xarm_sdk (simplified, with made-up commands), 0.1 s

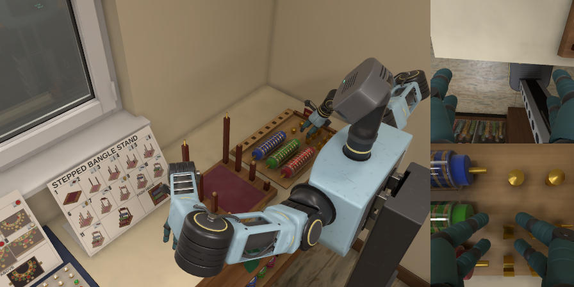R 402 -516 89, 37 -2 -93, -6 -100 0, 30, tips 19 -23 131, 19 23 131, -19 23 131, -19 -23 131. L 368 299 256, 0 0 -100, 0 -100 0, 112, tips 19 66 131, 19 -66 131, -19 -66 131, -19 66 131. Base. Camera -126 751 1174, 48 -57 -66, -76 -65 0
right.set_servo_cartesian([402.2, -515.6, 88.7, -179.7, -21.7, -3.8])
right.set_gripper_position(225)
right.move_thumb(18.6, -22.8, 131.1)
right.move_index(18.6, 22.9, 131.3)
right.move_middle(-18.6, 22.7, 130.6)
right.move_ring(-18.6, -22.9, 131.2)
left.set_servo_cartesian([367.6, 298.9, 256.1, 179.9, 0.1, 0.0])
left.set_gripper_position(850)
left.move_thumb(18.6, 66.1, 131.0)
left.move_index(18.6, -66.2, 131.0)
left.move_middle(-18.6, -66.2, 131.0)
left.move_ring(-18.6, 66.2, 131.0)
base.move(0.0, 0.0, 0.0)

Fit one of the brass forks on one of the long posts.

right.set_servo_cartesian([401.7, -526.8, 79.8, -180.0, -21.8, -3.7])
right.set_gripper_position(227)
right.move_thumb(18.6, -23.1, 131.4)
right.move_index(18.6, 23.2, 131.3)
right.move_middle(-18.6, 22.6, 130.6)
right.move_ring(-18.6, -22.9, 131.3)
left.set_servo_cartesian([367.6, 299.3, 256.0, 179.9, 0.1, 0.0])
